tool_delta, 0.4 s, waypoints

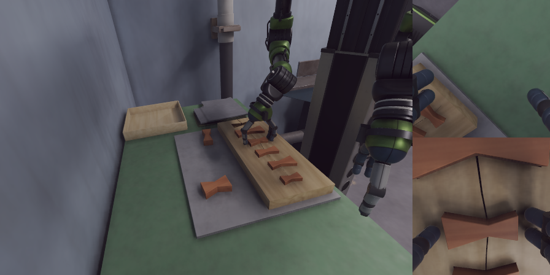R 174 434 675, -1 100 0, 97 1 24, 88, tips 0 -52 145, 12 53 147, -12 53 147. L 298 318 293, 0 100 0, -52 0 -86, 98, tips 0 58 145, 12 -57 147, -12 -57 147. Base. Camera 499, -4 52 85, 100 7 0

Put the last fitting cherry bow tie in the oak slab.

R524473472500500504496t500504500i500496500m500495500 L500500500500500500501t500500500i500500500m500500500 B500500500
